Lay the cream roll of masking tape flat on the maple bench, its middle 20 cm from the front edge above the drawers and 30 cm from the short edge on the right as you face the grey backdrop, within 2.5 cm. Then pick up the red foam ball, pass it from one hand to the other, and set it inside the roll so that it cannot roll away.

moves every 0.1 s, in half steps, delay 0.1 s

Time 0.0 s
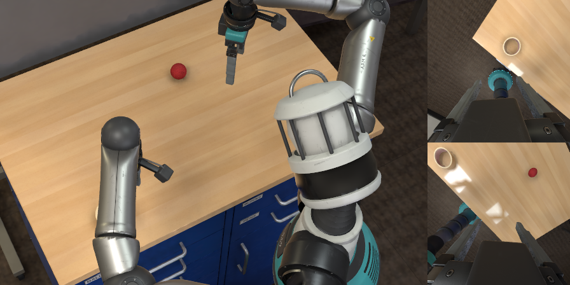C557 R526812502500600501525499597080e591771504 L472826421500600499526501597080e480781356

hold
R500502500
R498506504499502502500
R496514507496506503500
R493526512494510503500
R488538514491512504500
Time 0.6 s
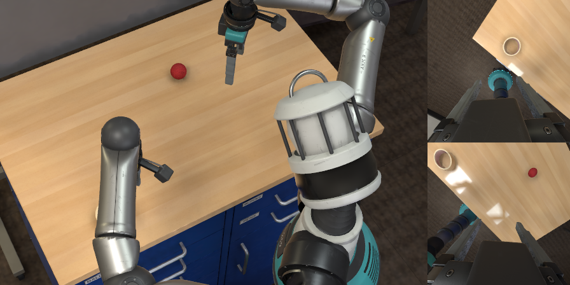C557 R526814503499600500527501596080e591773505 L472826421500600499526501597080e480781356

R483548516491512504500
R477560513491514504500e490566515
R469570506488516505500e480580517
R460580499486514504500e471582512
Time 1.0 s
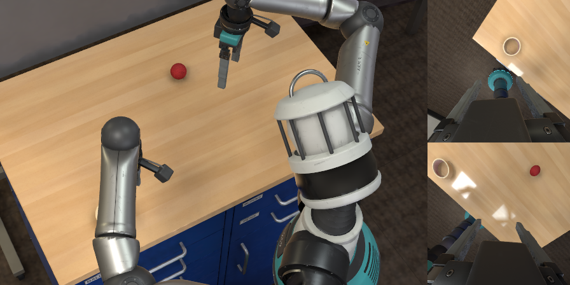C557 R522824506496600493536508593080e590783508 L472826421500600499526501597080e480781356

R449586489487512502500e461580509
R439588474488510501500e449584502
R429586460491506500500e438580497
R422586447494502499500e426574490
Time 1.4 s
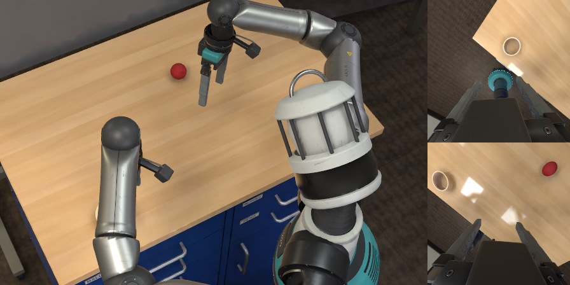C557 R512842504493598484545518588080e581801509 L472826421500600499526501597080e480781356

R415578434497498501500e416566483
R410566423502494501500e411556475
R409556415506490501500e405542470
R411544412508488502500e406534464
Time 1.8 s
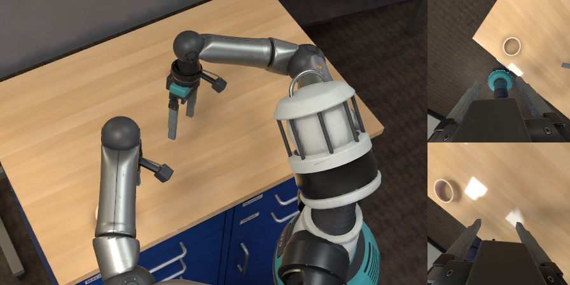C557 R494859491494598481544520587080e563816506 L472826421500600499526501597080e480781356

R416532410512488504500e410520461
R424522412515486506500e415508459
R430514418516486508500e423504457
R437506426516486508500e432500457
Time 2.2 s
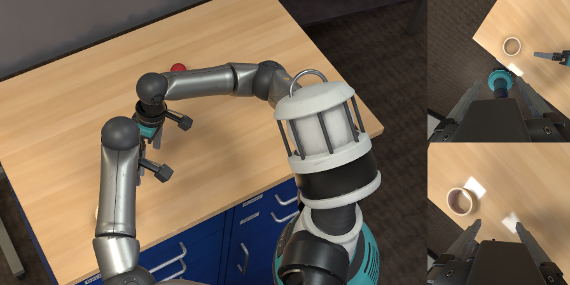C557 R476867472494599488535513593080e543820497 L472826421500600499526501597080e480781356

R446500435516488508500e439492461
R456498447515490510500e452490467
R466496457511490508500e465494472
R476496469508492506500e475494480
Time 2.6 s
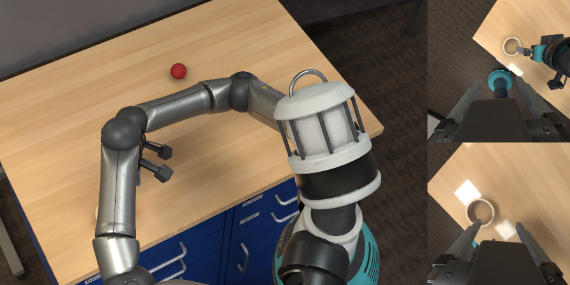C557 R464868458489599499526504596080e529819489 L472826421500600499526501597080e480781356

R487498482505496503500
R495498493
hold
hold
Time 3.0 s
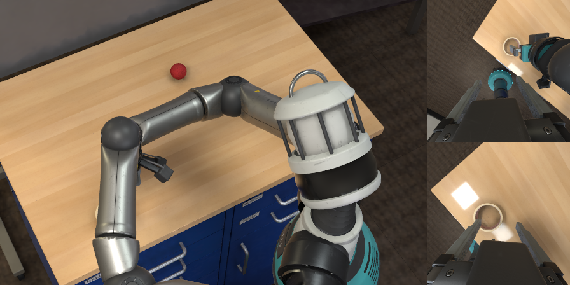C557 R460867453486599504523500597080e525818485 L472826421500600499526501597080e480781356

R500518504499500502460
R501538507499500502460
R503556511500500500460
R502564510500500500460
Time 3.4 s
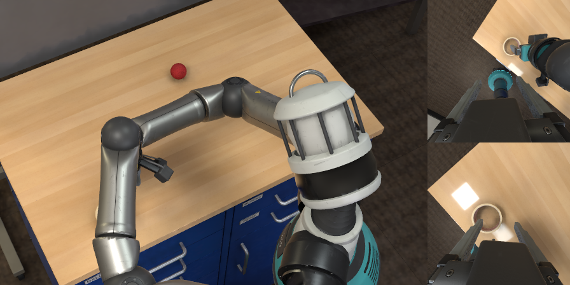C557 R460871454486599503523500597067e527820486 L472826421500600499526501597080e480781356

R499556506500500500467
R499540502
R500520500
hold
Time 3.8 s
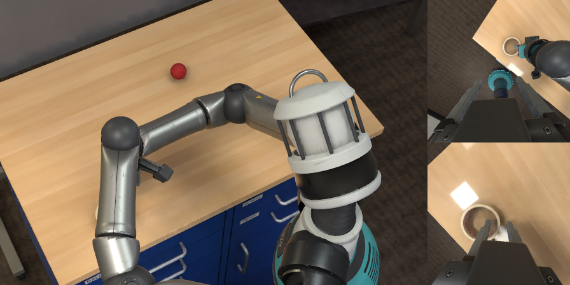C557 R461882456486599503523500597031e528825485 L472826421500600499526501597080e480781356

hold
R500500500499500502474
hold
hold
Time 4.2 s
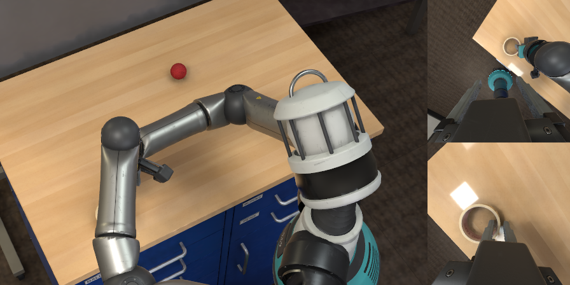C557 R461883456485599503523500597016e529825485 L472826421500600499526501597080e480781356

hold
hold
hold
R504484505 L503506511504504502500e501494498
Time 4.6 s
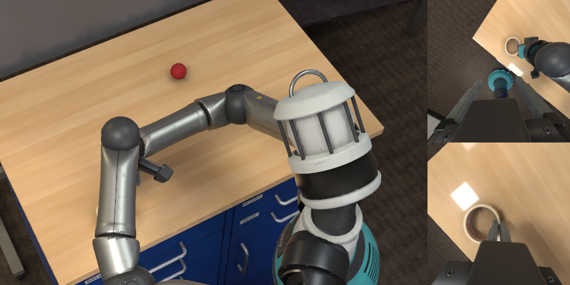C557 R461883456485599503523501597005e529825485 L472826421500600499526501597080e480781356

R514466512 L510516524508510506500e502490496
R535458532 L517526536512518511500
R556462552 L522534548518522514500
R570474564 L525538556522526514500
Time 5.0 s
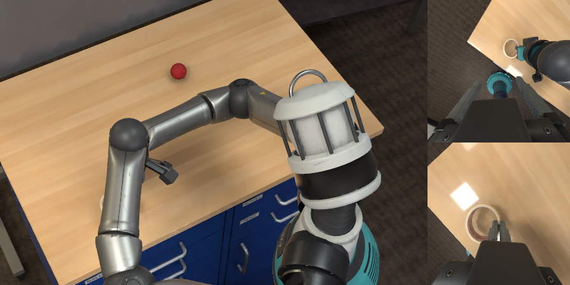C557 R464877459485599503523501597004e532823489 L474829425496600505533497594080e480781356

R574482569 L525538559522526514484
R578490571 L525538559521526516500
R577494573 L525538559521528516500
R577496573 L527538560521528516500
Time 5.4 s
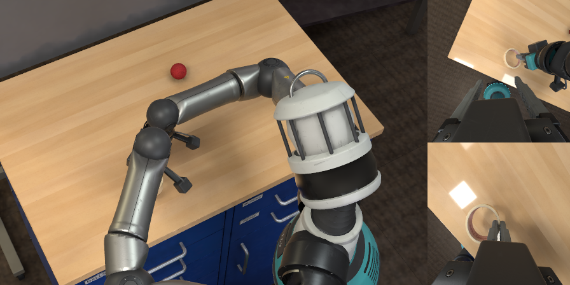C557 R480873473484599503523500597004e549818501 L479837438487597521551488585068e479786358

R577498573 L525536559521526516500
R577500573 L524536561523526517500
R578502571 L524538561523526517500
R578504571 L525538559521526516500
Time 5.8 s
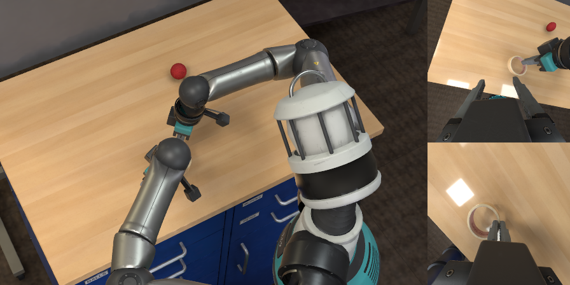C557 R497872489485599503522500597004e569810508 L484845451482590539569483571064e479793361

R577506573 L526538557521528516500
R577508573499500497500 L525538559521528516500
R577510573 L524538558521526516500
R577512573 L525540556522526514500
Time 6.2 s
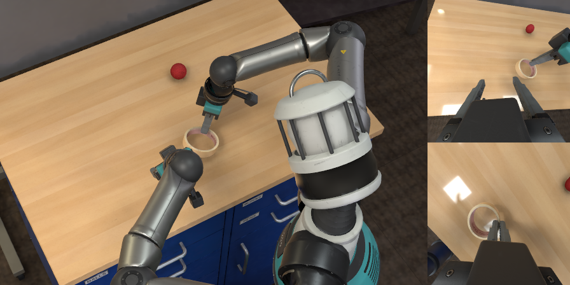C557 R513873504485599503522500598004e586796509 L490854463482581556584482552064e480802365

R578514571e549450485 L525540556524526515500
R578516571e540462485 L525542556523526517500
R572522570e529474488 L524542553521526516500
R562530558 L522542552521526516500
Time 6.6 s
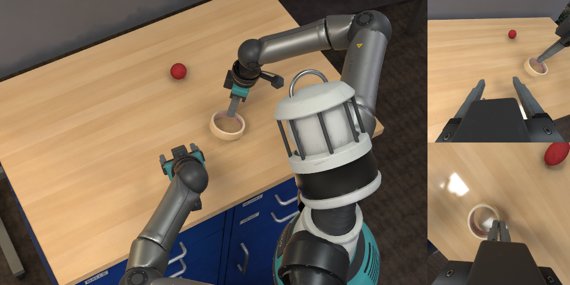C557 R530876520485599503522500598004e597785506 L496862476486568572594485532064e483812369

R546534545 L519540549519524515500
R531532528 L516534538517518511500
R520534513 L511524526511512508500
R517536507 L505514516504508505500
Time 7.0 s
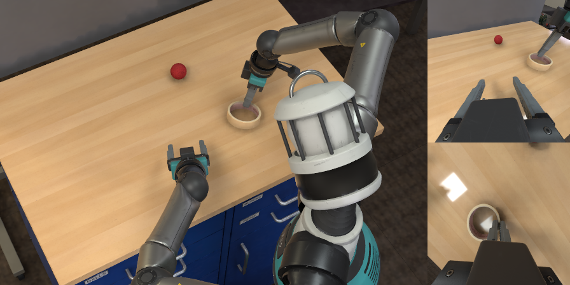C557 R539880529484599502522501598004e599783505 L500870485493556582599492513064e488821373

R517536507501500494517
hold
hold
L500498500
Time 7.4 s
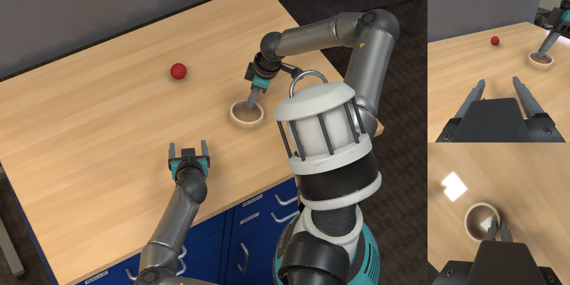C557 R541884530484599502522501597014e598784505 L501872488495555584599494509064e488822374

hold
hold
R500500500
hold
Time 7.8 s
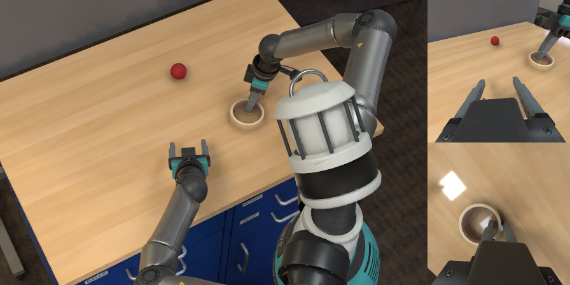C557 R541885530485599503522501598021e598785506 L501872488495555584599494510064e488822374

hold
R499484502502502501500
R496466503501504503500 L500500500
R485448508503506504500
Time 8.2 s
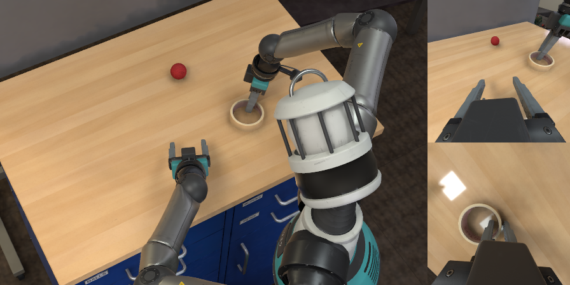C557 R541883530485599503523500597021e598784505 L501872488495555584599494510064e488822374

R466440516502510505540
R440452527502512505540
R420470535502512505537
R411486539502512505500
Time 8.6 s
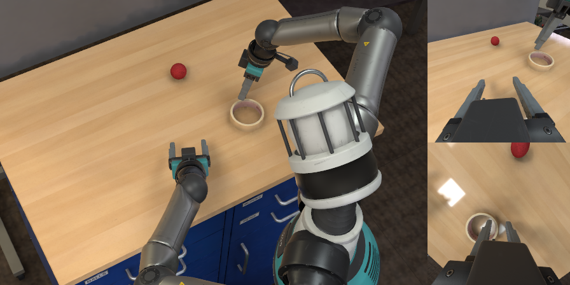C557 R534872533482598506529500596036e599783505 L501872487495555584599494510064e488822374

R409494543503514506500
R408500542503514506500
R408502542503512506500
R412502542503512506500
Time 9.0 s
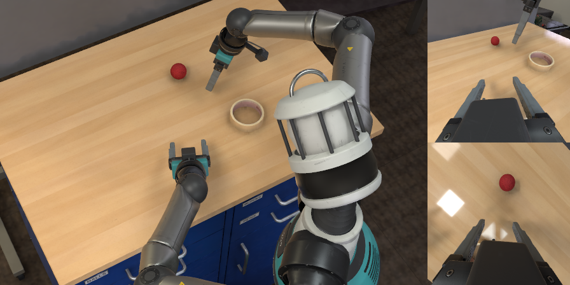C557 R515870542478597509538500592064e587795509 L501872487495555584599494510064e488822374

R419498538503512506500
R437496530504508505500
R457494520503506504500
R480496512
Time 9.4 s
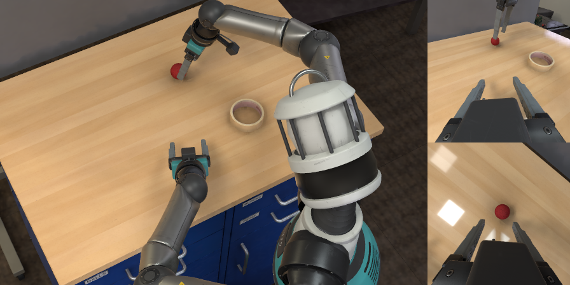C557 R498870549475596512546501589064e571806509 L501872487495555584599494510064e488822374

R493498505502500501500
hold
hold
R501514507
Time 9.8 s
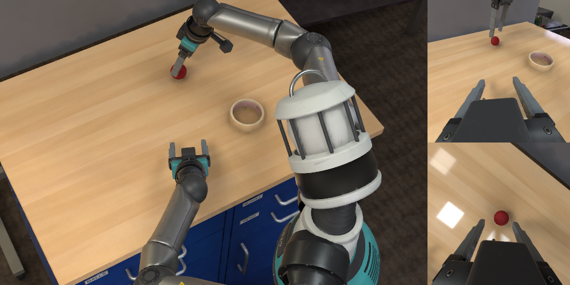C557 R495870551475596513546501589064e568807508 L501872487495555584599494510064e488822374

R500530513
R493544512
R490550510
R490544506
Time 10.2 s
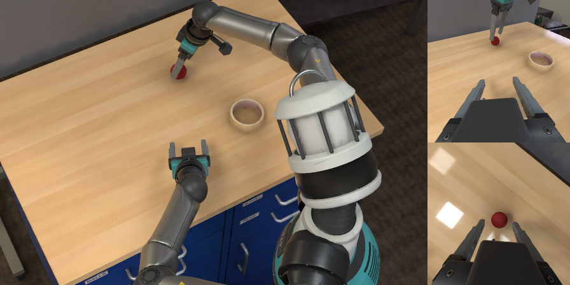C557 R495875553475596512546501589064e565809508 L501872487495555584599494510064e488822374

R493532505
R496518503
hold
hold
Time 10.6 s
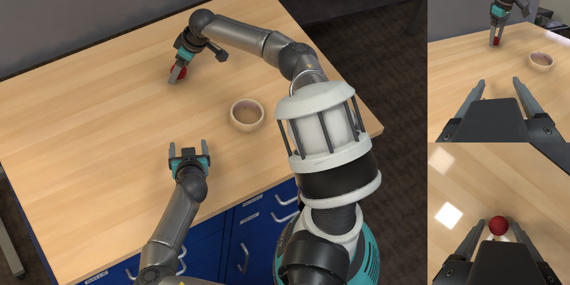C557 R493883554475596513546501589064e561813506 L501872487495555584599494510064e488822374

R500500500500500500473
hold
hold
R500498500
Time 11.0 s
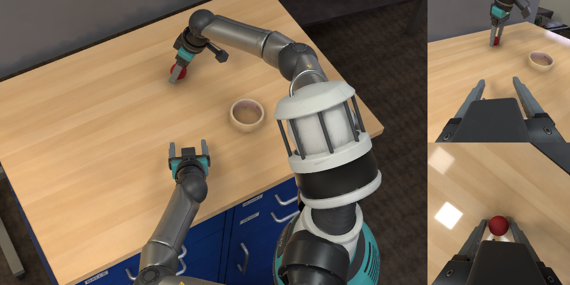C557 R493883554475596513546501589051e561813506 L501872487495555584599494510064e488822374

hold
hold
hold
hold
R504502480498502495500
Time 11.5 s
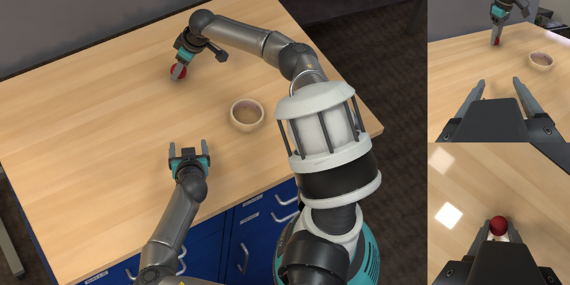C557 R493882554475596513546501589037e561813506 L501872487495555584599494510064e488822374

R506502455492506489500
R510504426487508482500
R514504406484510475500
R516504393482510470500
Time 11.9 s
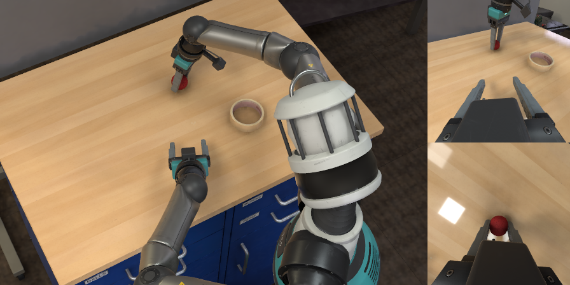C557 R495883542485599507550501586037e562813506 L501872487495555584599494510064e488822374

R516504389480512469500e480502496
R515504386477512470500e476504494
R515504386477512470500
R516504389477512470500
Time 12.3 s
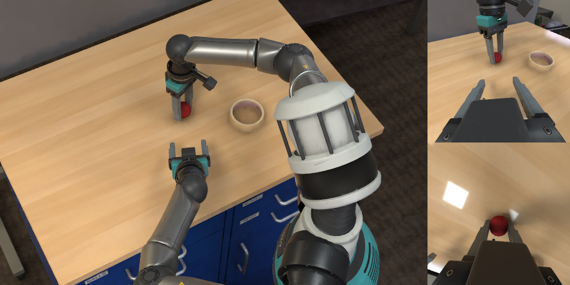C557 R498884519506600493558502581037e559813506 L501872487495555584599494510064e488822374

R515504395481510472500
R511504415484508478500
R509504441488506484500
R505504469
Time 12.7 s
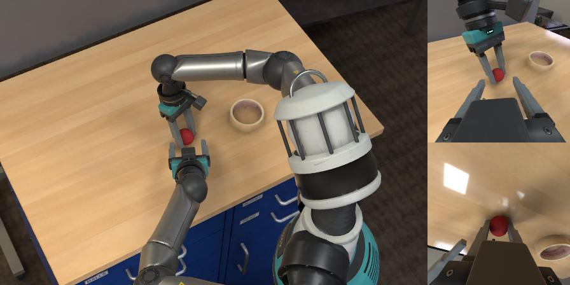C557 R501884499523595480564500577037e553817503 L501872487495555584599494510064e488822374

R502504488497500496500
R501502498498500499500
hold
R499502502500500500513
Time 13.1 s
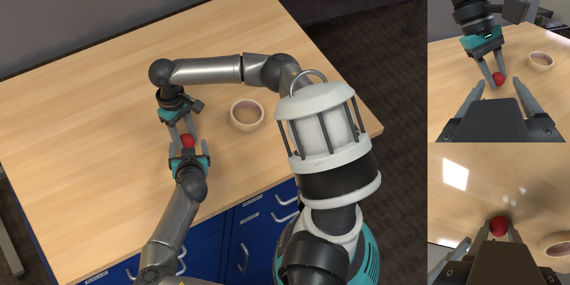C557 R501884496525594478565500576037e552818502 L501872487495555584599494510064e488822374

R500502500500500500500
hold
hold
R499496502500500500512
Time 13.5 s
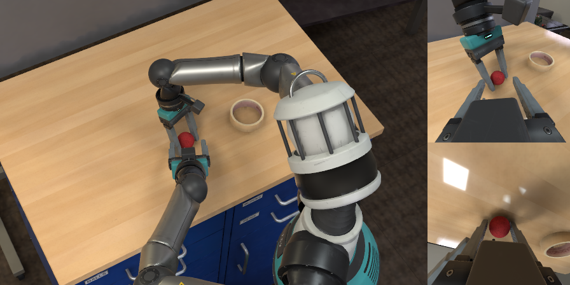C557 R501885496525594478565500576050e552818502 L501872487495555584599494510064e488822374

R499482502
R502466501499498502500
R512444502501490507500
R525428504500480513500
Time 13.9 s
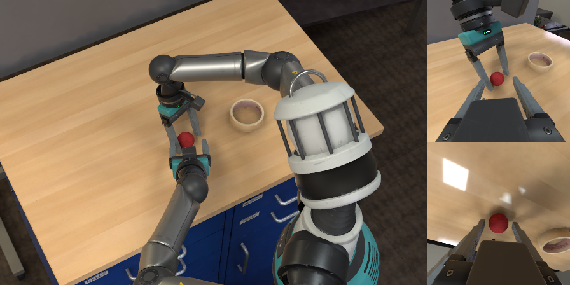C557 R502881497525595479565500576062e552817503 L502871488496554584599494509063e488822373

R538422505498472517500
R545430513500470521500
R553442519501468519500
R557446521501470519500
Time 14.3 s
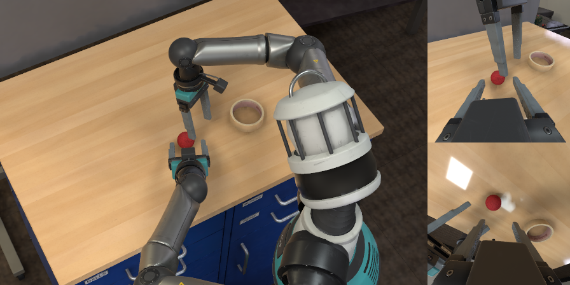C557 R510866500517597484549506587062e565809508 L501872488495555584599494510064e488823374

R558452519501472519500
R553456519502474517500
R543468514501480512500
R528478511501486507500
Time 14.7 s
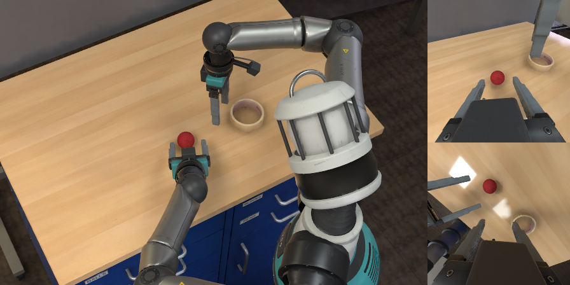C557 R522856504507599489529509595062e583797510 L501872487495555584599494510064e488822374

R515490506500492504500
hold
R500500500
hold
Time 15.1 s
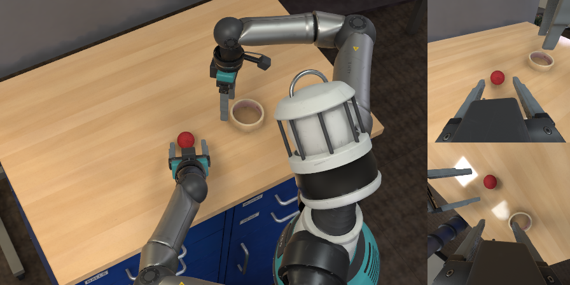C557 R524854505504599489524510597062e589792509 L501872487495555584599494510064e488822374

L499502502
L497512510
L495526522
L495538536
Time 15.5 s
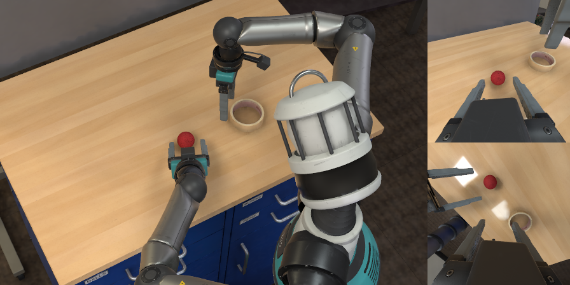C557 R524854505504599489524510597062e589792509 L500874489495555584599494510064e489823374

L495542543
L496536537
L498526526
L498512512
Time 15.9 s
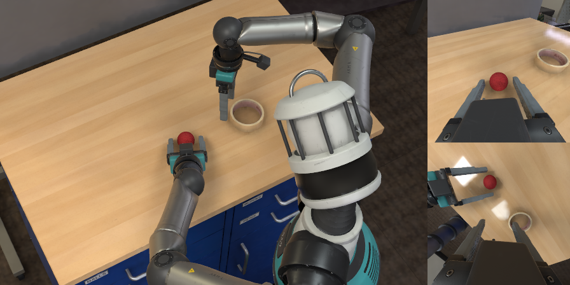C557 R524854505504599489524510597062e589792509 L499882497495555584599494509064e494825383

L500504504
L498500499500498500500
L500500500500498500475
hold
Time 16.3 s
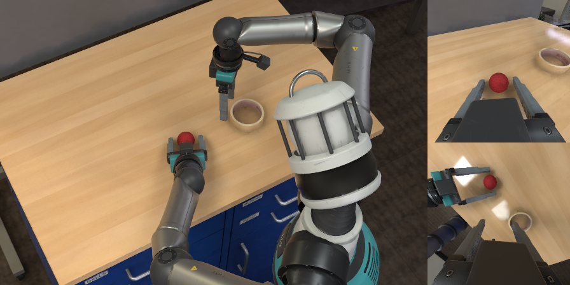C557 R524854505504599489524510597062e589792509 L499883498495555584599494510062e496826385

L500500500
hold
hold
L500500500500500500497
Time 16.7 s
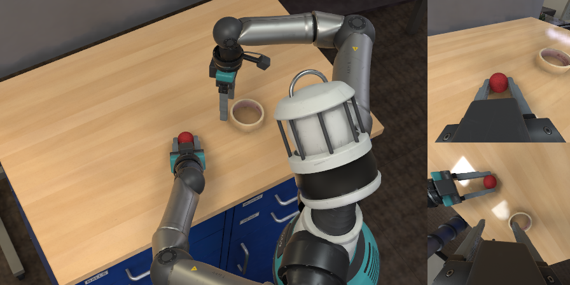C557 R524854505504599489524510597062e589792509 L499883498495555584599494510039e496826385

hold
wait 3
L508488502503502499500
L520476506503506499500
L536464510507512499500e496494498
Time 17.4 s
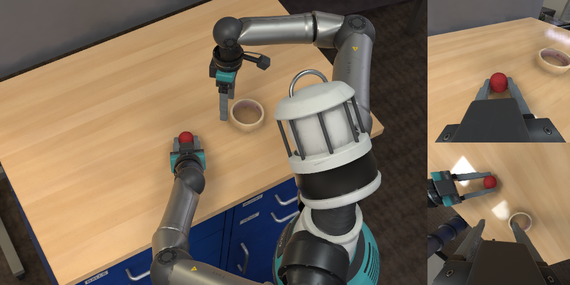C557 R524854505504599489524510597062e589792509 L500882498495554584599494510037e496826385

L551456516512520499500e498496499
L563456518515524497503e499494506
L570458521517526498500
L573464521517526498500
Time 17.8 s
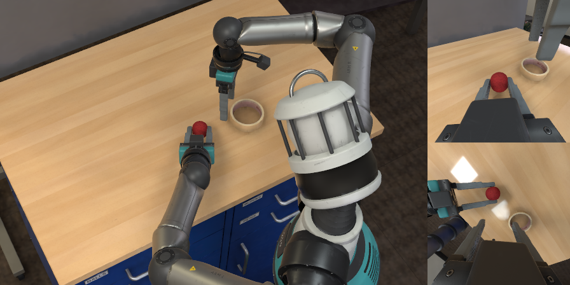C557 R524854505504599489524510597062e589792509 L510873501507548588600492496040e495825385

L565466519514522499497
L549472515512518499500
L534480509508512498500
L516490504504506497500
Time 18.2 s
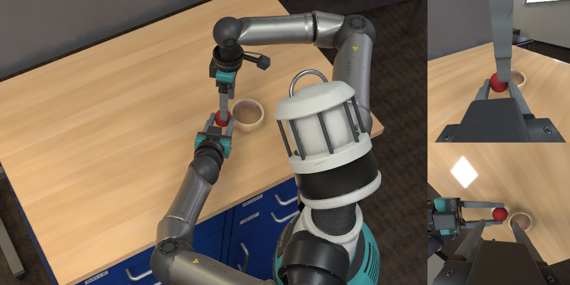C557 R524854505504599489524510597062e589792509 L523866505522538590598493479038e496822388

hold
hold
hold
R503512504
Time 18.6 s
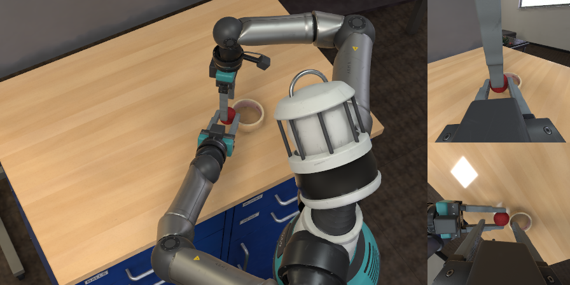C557 R524854505504599489524510597062e589792509 L525865506525536590597492477038e496822389

R505524507
R505536507
R504540502
R502536496
